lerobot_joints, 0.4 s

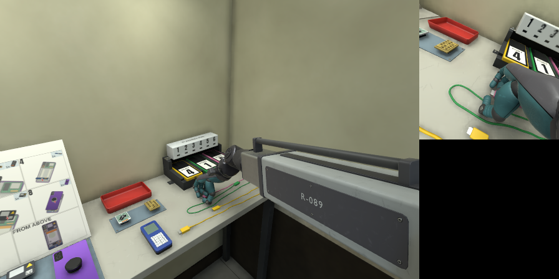R joints 5 75 86 33 -50 -28, 673 56 757, -13 29 -95, 97 24 -5, 7, tips 18 29 104, 18 66 104, 6 36 86, -9 31 78, -18 32 70. Torso joints 594. Base. Camera 54 288 1253, 86 -37 -36, -40 -92 -1
{"j1.pos": 4.7, "j2.pos": 75.0, "j3.pos": 85.7, "j4.pos": 33.0, "j5.pos": -50.3, "j6.pos": -27.9, "grip.pos": 7, "thumb_x.pos": 18.0, "thumb_y.pos": 29.3, "thumb_z.pos": 103.7, "index_x.pos": 18.2, "index_y.pos": 66.0, "index_z.pos": 104.1, "middle_x.pos": 6.1, "middle_y.pos": 36.3, "middle_z.pos": 86.2, "ring_x.pos": -8.7, "ring_y.pos": 31.4, "ring_z.pos": 78.2, "little_x.pos": -18.2, "little_y.pos": 31.9, "little_z.pos": 70.2, "t1.pos": 593.9, "forward.pos": 0.0, "left.pos": 0.0, "turn_left.pos": 0.0}

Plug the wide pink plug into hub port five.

{"j1.pos": 7.1, "j2.pos": 75.1, "j3.pos": 94.2, "j4.pos": 33.8, "j5.pos": -51.8, "j6.pos": -30.2, "grip.pos": 10, "thumb_x.pos": 17.0, "thumb_y.pos": 28.4, "thumb_z.pos": 104.2, "index_x.pos": 17.7, "index_y.pos": 67.4, "index_z.pos": 105.1, "middle_x.pos": 6.0, "middle_y.pos": 36.5, "middle_z.pos": 86.4, "ring_x.pos": -8.5, "ring_y.pos": 31.8, "ring_z.pos": 77.3, "little_x.pos": -17.9, "little_y.pos": 32.0, "little_z.pos": 70.8, "t1.pos": 593.7, "forward.pos": 0.1, "left.pos": -0.1, "turn_left.pos": 0.0}
